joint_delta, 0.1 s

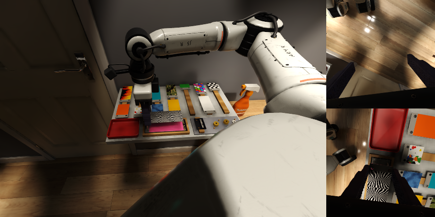R joints 101 52 -97 114 -83 88 8, 416 -217 87, 0 0 -100, 81 -59 0, 55. L joints 136 49 -112 104 121 -97 51, 405 245 254, 0 0 -100, 0 100 0, 128. Torso joints 361. Base. Head -40 46. Camera 131 -52 461, 53 -45 -72, -65 -76 0

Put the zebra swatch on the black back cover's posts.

R489500495502488490501489
